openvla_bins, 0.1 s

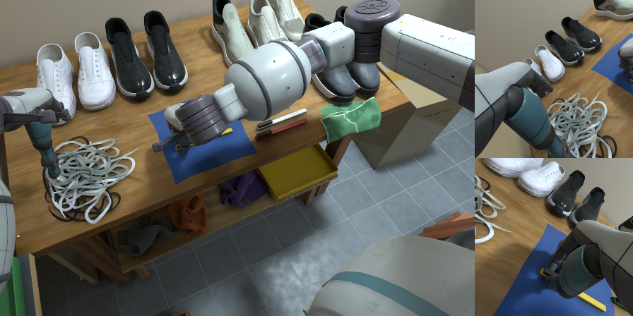R -148 -43 881, -3 52 85, -43 -78 46, 7, tips 22 44 153, 30 71 154, 6 71 154. L -369 -35 658, -2 57 82, 20 81 -55, 119, tips 22 14 152, 30 -130 154, 6 -130 154. Base. Camera 1495, 1 -56 -83

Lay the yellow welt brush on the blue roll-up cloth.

128 128 128 128 128 128 18 128 126 128 128 129 128 128 129 128 128 128 128 128 128 128 255 128 128 128 128 128 128 128 128 128 128 128 128
